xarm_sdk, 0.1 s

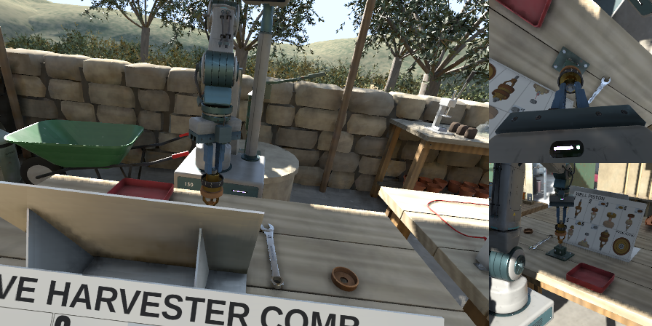R 471 80 185, 1 0 -100, -65 76 0, 16. Base. Camera 1022 183 442, -92 -5 -39, -10 99 10
arm.set_servo_cartesian([470.6, 80.2, 185.3, -179.9, 0.3, -139.6])
arm.set_gripper_position(124)
base.move(0.0, 0.0, 0.0)

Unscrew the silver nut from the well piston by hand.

arm.set_servo_cartesian([470.2, 80.6, 185.3, -179.9, 0.3, -138.3])
arm.set_gripper_position(1)
